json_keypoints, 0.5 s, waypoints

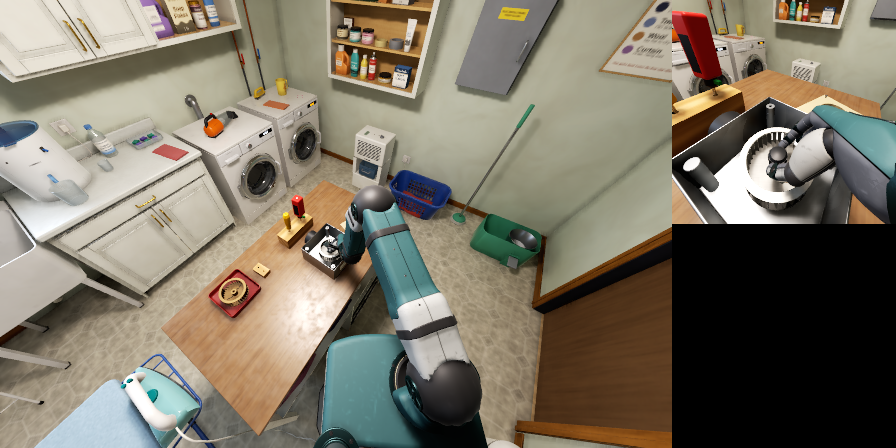R 590 236 76, 13 56 -82, 94 -33 -7, 16, tips 15 25 124, 15 67 126, 7 45 63. Base. Camera 16 177 955, 63 4 -78, 6 -100 0
{"arm": {"points": [574.8, 169.3, 174.2, 573.3, 242.1, 77.1, 607.0, 230.5, 74.5], "thumb": [14.8, 25.4, 124.2], "index": [15.3, 67.4, 125.5], "middle": [6.7, 44.9, 62.6]}, "base": [0.0, 0.0, 0.000]}

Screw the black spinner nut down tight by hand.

{"arm": {"points": [599.7, 244.3, 197.5, 572.5, 231.1, 79.6, 609.9, 247.3, 76.3], "thumb": [14.8, 22.3, 124.3], "index": [15.0, 71.5, 125.6], "middle": [6.7, 44.6, 70.1]}}
